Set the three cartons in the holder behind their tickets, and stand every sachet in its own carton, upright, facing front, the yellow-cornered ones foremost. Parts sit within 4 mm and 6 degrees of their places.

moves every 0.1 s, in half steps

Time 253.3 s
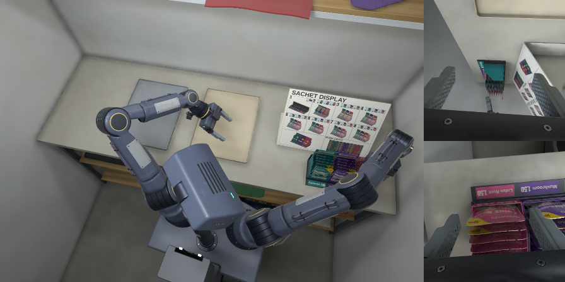C562 R650789362495597477402500522083e597714324 L502774411567571477532500595092e406701381

R462402512498500499500
R441396517
R428398521
R425404521
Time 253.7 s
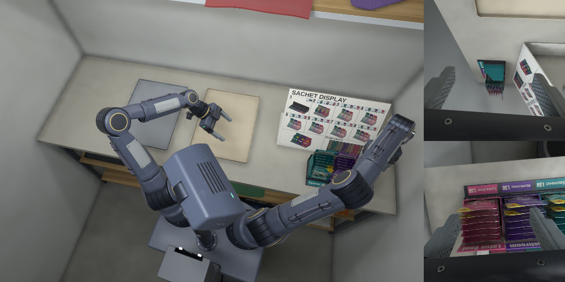C562 R640768365496597476402501522083e589705322 L502774411567571477532500595092e406701381

R423406521
R432414518
R442426515
R464454508
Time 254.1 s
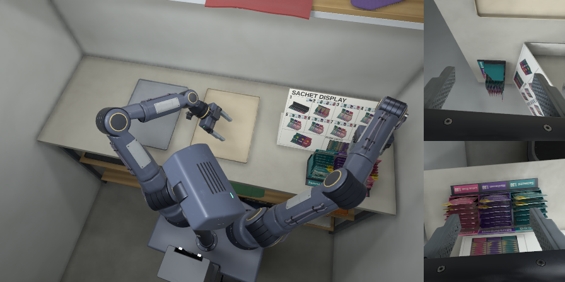C562 R625750369496597476402501522083e582698320 L502774411567571477532500595092e406701381

R483480502
hold
hold
R499498497502500501500
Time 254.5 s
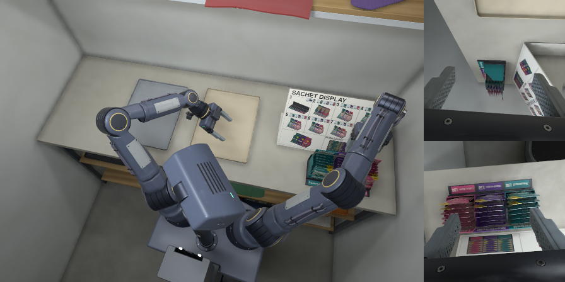C562 R623748370495597476402500522083e581698320 L502774411567571477532500595092e406701381

hold
hold
hold
hold
